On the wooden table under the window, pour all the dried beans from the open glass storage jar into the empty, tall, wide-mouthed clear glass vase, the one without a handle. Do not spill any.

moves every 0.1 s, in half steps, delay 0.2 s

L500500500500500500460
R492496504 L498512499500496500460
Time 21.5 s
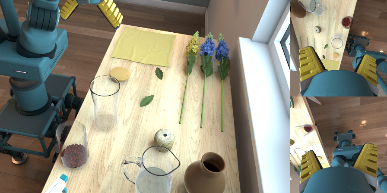C545 R366596403500600500401500517087e319557472 L473586399500600500401500517087e443558475

R479492513 L493530496499492502460
R464486522 L489552495499486504500
R451480530 L486572493498482506464
R446478531 L486586493498478506500
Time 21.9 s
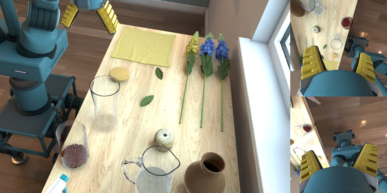C545 R363594404500600500401500516087e318557474 L472591398499600500401499512067e443558476

R446478531 L484592492498476506500
R453480527 L485596490497474508500
R465486520 L487598491497474508500
R478492512 L488600492498472506500
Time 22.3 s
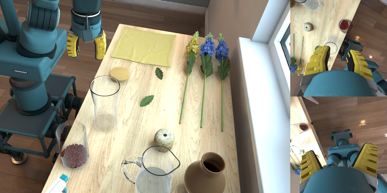C545 R351590411500600500401500517087e310554482 L469610396494600498400494495043e444558477

L487600491498474506500
L487598491497474508500
L490598493497474508500
L491600496497474508500
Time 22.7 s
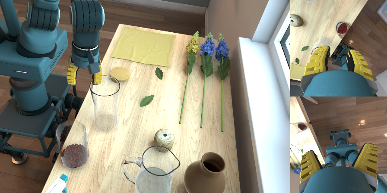C545 R347588413500600500401500516087e307553486 L466633394490599496404489475043e445559474

L492600497498474506500
L493594496498474506500
L495590497498476506500
L497574498497480505500
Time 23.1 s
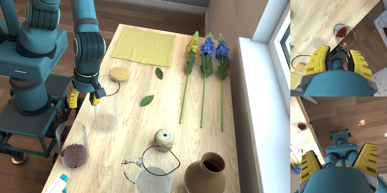C545 R347588413500600500401500516087e307553486 L464655393486599492412484456043e447562467

L496556499498484503500
L497536501499490502500
L500520500499494502500
L500510500
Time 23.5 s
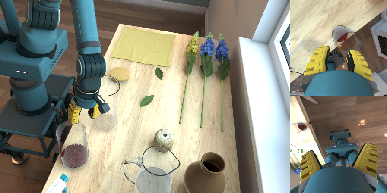C545 R348588413500600500401500517087e307553486 L463670393484598489419480445043e450567460

L500502500
hold
hold
L500502500
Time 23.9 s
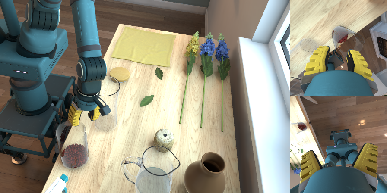C545 R347588413500600500401500517087e307553486 L463672393483598488420479443043e451568458

L500512500
L498524499
L498540499
L500554500
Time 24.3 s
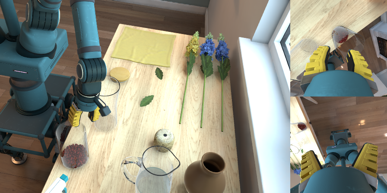C545 R347588413500600500401500517087e307553486 L463673393483598488420479443043e451568458

L500562500
L500562500
L500552500
L500540500
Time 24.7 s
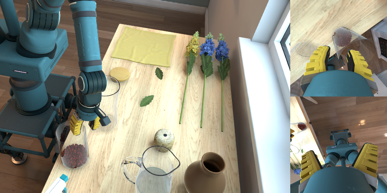C545 R347588413500600500401500517087e307553486 L463685393483598488420479443043e453573452

L500528500
L500520500
L500510500
hold
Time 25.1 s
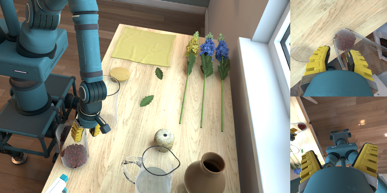C545 R347588413500600500401500517087e307553486 L463694392483598488420479443043e456578447

hold
L500500500500500500460
L500500500500500500460
L500500500500500500460
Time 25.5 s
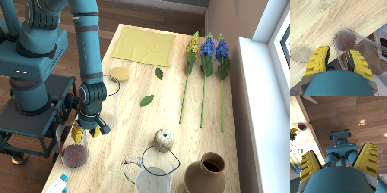C545 R347588413500600500401500517087e307553486 L463694393483598488420479443043e456579447

hold
L500500500500500500469
hold
hold
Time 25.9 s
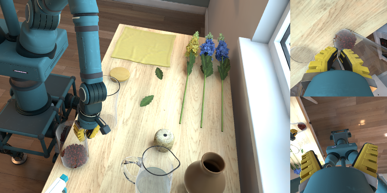C545 R347588413500600500401500517087e307553486 L463694392483598488420479443003e456579447

hold
hold
hold
L501490498
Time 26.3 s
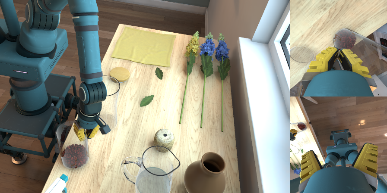C545 R347588413500600500401500517087e307553486 L463694392483598488420479443002e456579447

L501478498
L500456500
R499498502 L501434498
L512416496501502498500
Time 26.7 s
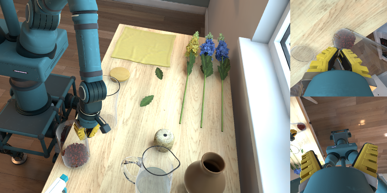C545 R348588413500600500401500517087e307553486 L463693392483598489420480443002e455578447

L527410492504506493500
L553416485507508490500
L576428483509506487500
L589442492510506485500
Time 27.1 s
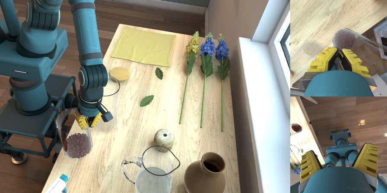C545 R348588413500600500401500517087e307553486 L467674391487599492418485445002e451571454

L595450501507506486500
L596460518507506486500
L597464531508506484500
L593470545507506486500
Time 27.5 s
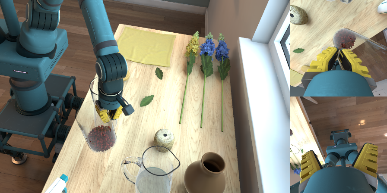C545 R348588413500600500401500517087e307553486 L487662390498600499414498449002e452571454

L585474556507506486500
R499500502 L578476571508504484500
L566478578508506484500
L556480590508506484500
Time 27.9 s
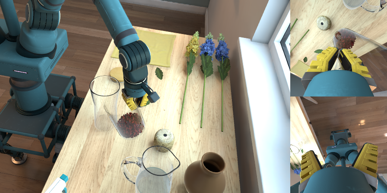C545 R348588413500600500401500517087e307553486 L507657401510599506413511453002e455571457

L541484597508506484500
L528488605508506481500
L512492604509508479500
L498494597510508478500
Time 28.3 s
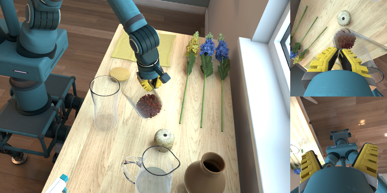C545 R348588413500600500401500517087e307553486 L519653421524597511413526458002e454566466

L489496582511508476500
L490496555511508481500
L491496528507506486500
L494498508504504491500
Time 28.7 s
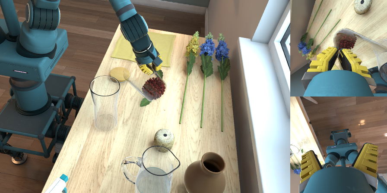C545 R348588413500600500401500517087e307553486 L519653441541590516417544466002e449560479

L497498501502502494500
hold
hold
hold
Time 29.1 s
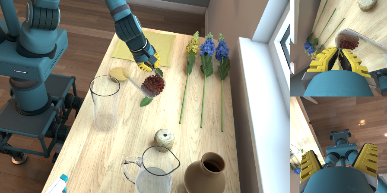C545 R348588413500600500401500517087e307553486 L518653444547587517419550470001e448558482

hold
hold
L493492500504500493500
L489488498507500486500
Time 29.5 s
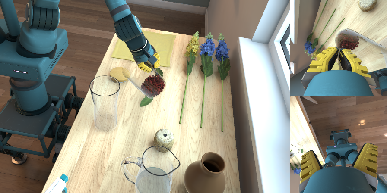C545 R348588413500600500401500517087e307553486 L518653443547587517419550469001e448558482

L486486496508500477500
L488486497509500472500
L486488496511500469500
L486490496513500466500
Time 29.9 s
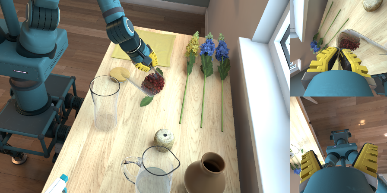C545 R348588413500600500401500517087e307553486 L516651443557579522426561473001e447558482

L486490496514500464500
L486490496513500466500
L483488493513500466500
L481486492513500466500
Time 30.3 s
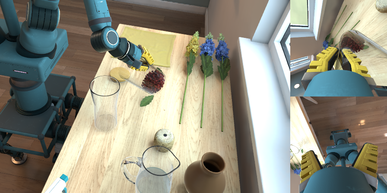C545 R348588413500600500401500517087e307553486 L513649442575559528444580479001e447558479

L478484493513500466500
L478484493513500466500
L477482492512500464500
L473482489512500464500
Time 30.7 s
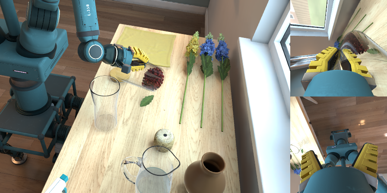C545 R348588413500600500401500517087e307553486 L509646440588536533467593488002e447560472

L471482490513500466500e504520455
L471482490513498466500e503524452
L471484490513498466500
L469484489514500464500
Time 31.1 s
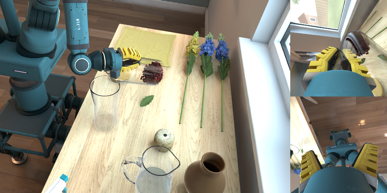C545 R348588413500600500401500517087e307553486 L503643438593508535492600497002e447564462

L471486490513500466500
L471488490511500469500e485528447
L473490489510500471500e478526447
L475490491510500471500e472526448
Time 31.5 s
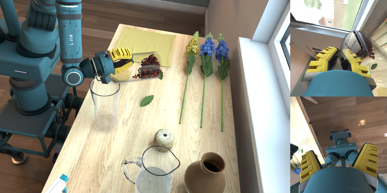C545 R348588413500600500401500517087e307553486 L496640436592482534517598507002e446570451

L478492493509500475500e470526451
L480492494508500477500e469524456
L482492495507500478500e471524461
L483492493508498481500e476522467
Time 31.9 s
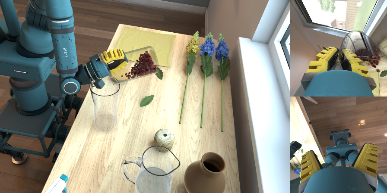C545 R348588413500600500401500517087e307553486 L492638434588464532534593513002e441575441

L484492494507498483500e475520469
L488494497506500484500e469520470
L489494495506502484500e472518474
L491494496503500488500e479514481
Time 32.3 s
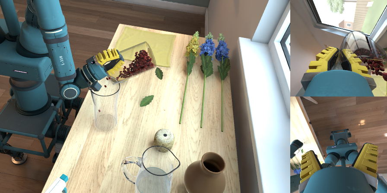C545 R348588413500600500401500517087e307553486 L488637432581450530547586518002e435579433

L491496499504500491500e481512482
L494496498504500491500e482512483
L494496498504500491500
L494496498503500492500e480512487
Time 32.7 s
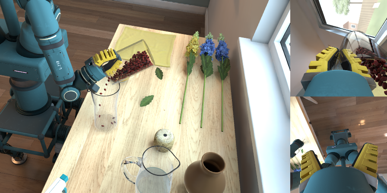C545 R348588413500600500401500516087e307553486 L485636432577443528553582520002e429582428

L494496498503500492500e476510486
L494496498503500492500e478512486
L496496499503500492500e480510487
L494496498503500492500e480512487
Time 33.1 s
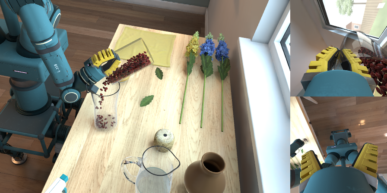C545 R347588413500600500401500517087e307553486 L484636431574439527557579521002e425585426

L494496498503500492500e478512486
L494496498502500494500e477512487
L494496498502500494500e479512488
L494496498503500492500e479512488
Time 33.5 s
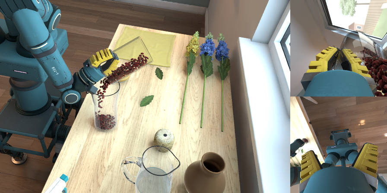C545 R348588413500600500401500516087e307553486 L483636431571435526561576523002e421587423

L496496499503500492500e479514488
L495496497502500494500e479516488
L495496497502500494500e479514488
L496496499e479512491
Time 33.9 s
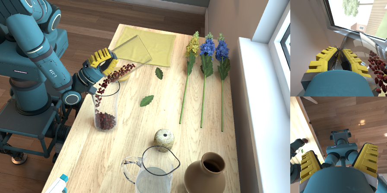C545 R348588413500600500401500517087e307553486 L482635430569432525564573524002e416590420

L497498501502500497500
hold
hold
hold
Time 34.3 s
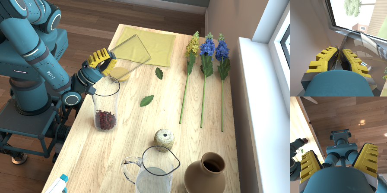C545 R347588413500600500401500517087e307553486 L481635430567430525565572524002e412592418

hold
hold
hold
hold
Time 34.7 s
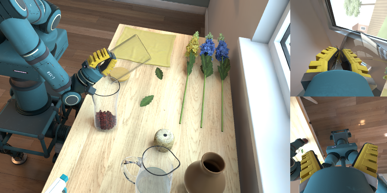C545 R348588413500600500401500517087e307553486 L481635430567430525565572524002e412592418

L508500503498500506500e498494503
L517504507494500513500e496490507
L525506509492500519500e492484509
L528506512491500525500e486478514
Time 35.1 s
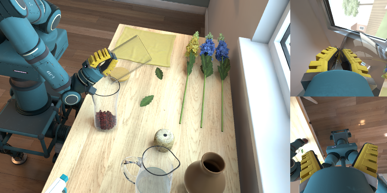C545 R348588413500600500401500517087e307553486 L482635430570433526562575523002e412592419

L531508511489500531500e488468521
L530508513488500533500e508456532
L533508512488500533500
L534508513488500533500
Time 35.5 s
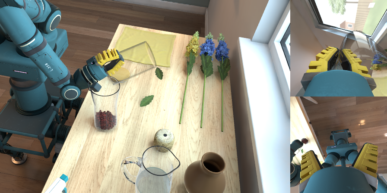C545 R347588413500600500401500517087e307553486 L489637433582452530545588517002e410587422

L533508512488500533500
L530508513488500533500
L530510513488500533500
L533512512488500533500
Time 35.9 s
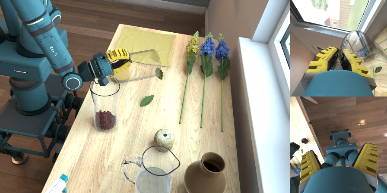C545 R348588413500600500401500517087e307553486 L496640435592478534520598507002e417575432

L531512511488500533500
L531514511488498533500
L532514507488496533500
L532514499488496533500
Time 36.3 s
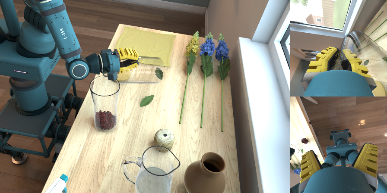C545 R348588413500600500401500517087e307553486 L502642438594502535498600499002e425566445

L531514489488496533500
L533514483485496533500
L529512474485496533500
L526512464485496533500
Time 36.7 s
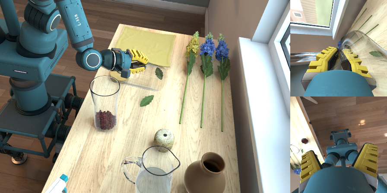C545 R348588413500600500401500517087e307553486 L510646437587533537470594488002e433562455

L519510453485496533500
L513508444483496532500
L506508437483496532500
L498510434483496532500
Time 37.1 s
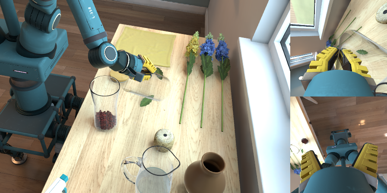C545 R348588413500600500401500517087e307553486 L515649428574557535448582476001e438562457

L487512429483496532500
L479514426483496532500
L466520425483496532500
L457522428483496532500
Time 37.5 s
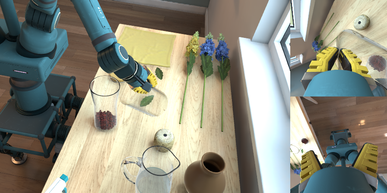C545 R348588413500600500401500517087e307553486 L514652413556578529431563465002e441566453

L442522432481496533500
L431518442481494533500
L421518452482494531500
L416522461482496531500
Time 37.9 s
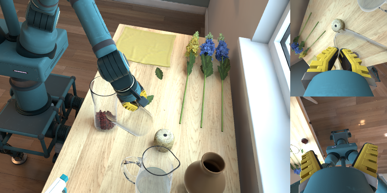C545 R348588413500600500401500517087e307553486 L504657398534592519419539455002e444570448

L410528474481496533500
L409532485481494533500
L408538497481494533500
L413544507482494531500
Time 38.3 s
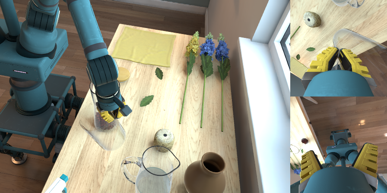C545 R348588413500600500401500517087e307553486 L488662390514599508415516450002e444570449

L422558516483492529500
L436570520482492527500
L460576517489494517500
L482574509
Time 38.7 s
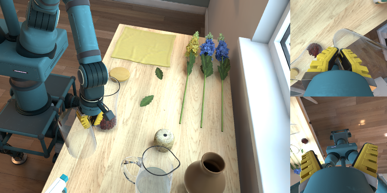C545 R347588413500600500401500517087e307553486 L467675391489599492418486444002e446569452

L492564504
L498546503
L499528504499500502500
L501516503
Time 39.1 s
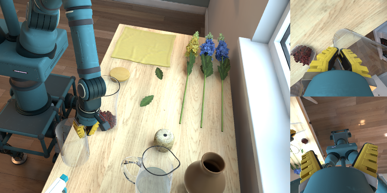C545 R348588413500600500401500517087e307553486 L463689392484598489420481443002e450575447

L500510500
L500506500
hold
hold
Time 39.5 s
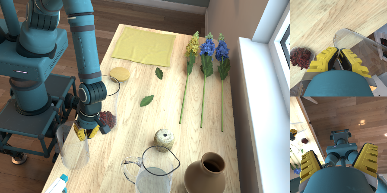C545 R347588413500600500401500517087e307553486 L463694392484598488420480443002e452578444

L500504500499500502535
L500502500
L500500500
hold
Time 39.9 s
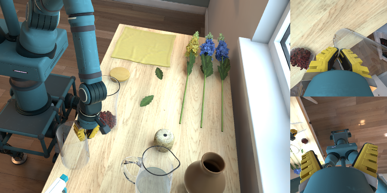C545 R347588413500600500401500517087e307553486 L463694392483598488420479443002e452578444

L499496502
L499494502
L500486500
L500476500
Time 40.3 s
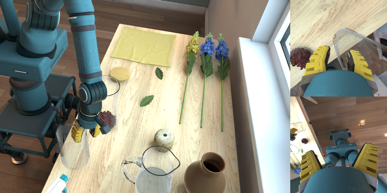C545 R347588413500600500401500517087e307553486 L463694392483598488420479443042e452578445

L500452500
L500428500
L498412503
L496406507502500501540
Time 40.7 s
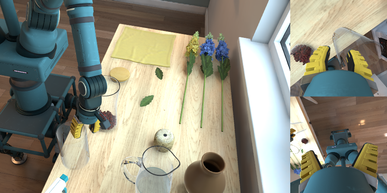C545 R348588413500600500401500517087e307553486 L463686392483598488420479444042e451575448

L492406519502500501540
L485410531500500500540
L477420545500500500540
L473438554502500501540
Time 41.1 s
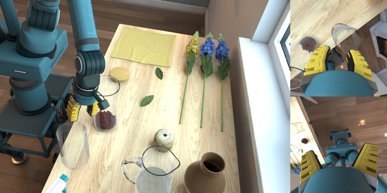C545 R348588413500600500401500517087e307553486 L462665395483598488420479443042e447565460

L474456550502500501532
L480474537
L489488519
L496496507
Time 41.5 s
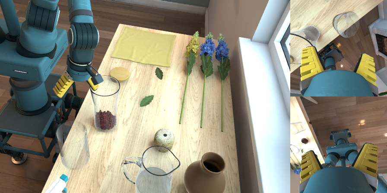C545 R347588413500600500401500517087e307553486 L456653406483598488420479443086e444558477

hold
hold
hold
hold
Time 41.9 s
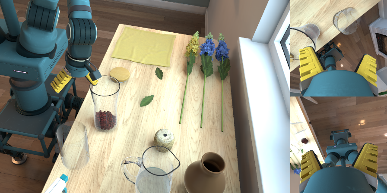C545 R348588413500600500401500517087e307553486 L455652408483598488420479443087e444557481

hold
hold
hold
hold
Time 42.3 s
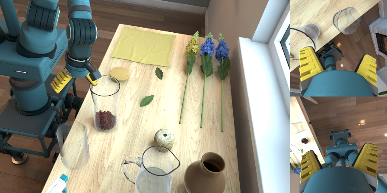C545 R347588413500600500401500517087e307553486 L455652408483598488420479443087e444557481

hold
hold
hold
hold
